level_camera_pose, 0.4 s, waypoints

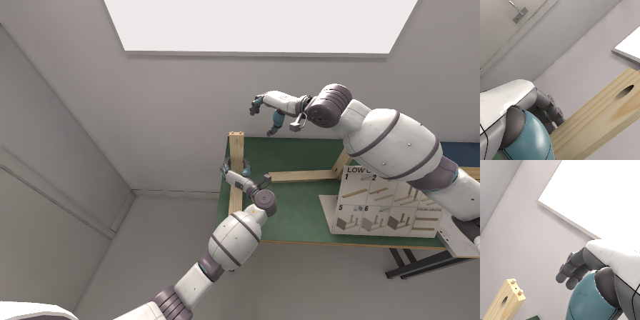R 86 363 556, -29 88 37, -53 -47 71, 79, tips 22 8 154, 33 108 155, 9 107 155. L -15 590 558, 1 15 99, 100 2 -1, 54, tips 24 -21 153, 34 -95 155, 9 -95 155. Base. Head 2 46. Camera 1539, 0 72 70, 100 0 0
R521591389471588537447453571079t500500500i500500500m500500500 L496648390501515599600502499054t500500500i500500500m500500500 B500500500 E500500

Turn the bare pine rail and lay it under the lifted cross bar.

R522590389471588537447453570079 L497647390501516599600503498039t500469493i499517497m499516496
